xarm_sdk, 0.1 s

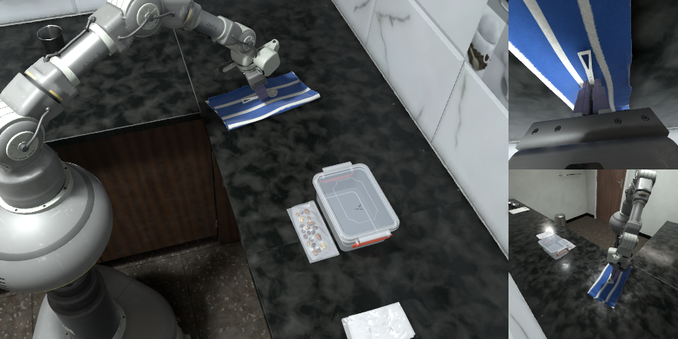R 669 -244 26, 23 -20 -95, 66 75 0, 8. Camera -371 -772 1082, 56 30 -77, 48 -88 1
arm.set_servo_cartesian([669.4, -244.0, 25.9, -179.7, 17.8, 138.7])
arm.set_gripper_position(74)

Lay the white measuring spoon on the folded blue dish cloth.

arm.set_servo_cartesian([668.8, -244.2, 19.2, -179.9, 17.8, 138.7])
arm.set_gripper_position(56)
